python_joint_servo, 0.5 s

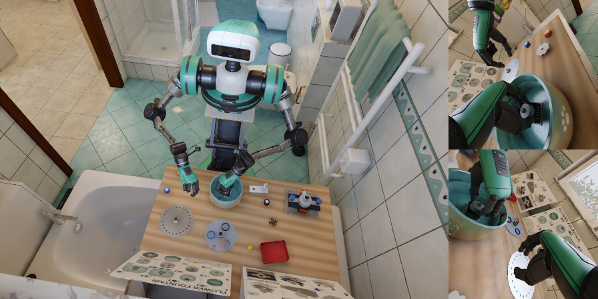R joints 22 43 -32 116 35 -53 -5, 504 -130 101, 34 -4 -94, 68 71 21, 32, tips 15 23 125, 24 71 126, 6 71 126, -10 41 66, -21 40 59. L joints 31 35 -48 112 40 -61 -15, 449 38 53, 21 8 -97, -44 90 -2, 24, tips 16 -25 124, 24 -65 125, 6 -65 125, -10 -43 56, -22 -42 51. Torso joints 297. Base. Camera 1046 75 1220, -59 -6 -81, -14 99 3
right.servo_j([0.380, 0.744, -0.564, 2.031, 0.606, -0.930, -0.090])
right.gripper.move(0.032)
right.move_thumb(0.015, 0.023, 0.125)
right.move_index(0.024, 0.071, 0.126)
right.move_middle(0.006, 0.071, 0.126)
right.move_ring(-0.010, 0.041, 0.066)
right.move_little(-0.021, 0.040, 0.059)
left.servo_j([0.538, 0.608, -0.843, 1.953, 0.694, -1.073, -0.260])
left.gripper.move(0.024)
left.move_thumb(0.016, -0.025, 0.124)
left.move_index(0.024, -0.065, 0.125)
left.move_middle(0.006, -0.065, 0.125)
left.move_ring(-0.010, -0.043, 0.056)
left.move_little(-0.022, -0.042, 0.051)
torso.move(0.297)
base.move(0.000, 0.000, 0.000)

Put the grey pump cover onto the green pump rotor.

right.move_index(0.024, 0.070, 0.126)
right.move_little(-0.022, 0.040, 0.059)
left.gripper.move(0.032)
left.move_thumb(0.016, -0.021, 0.124)
left.move_index(0.024, -0.069, 0.125)
left.move_middle(0.006, -0.069, 0.126)
left.move_ring(-0.011, -0.042, 0.056)
left.move_little(-0.022, -0.041, 0.051)
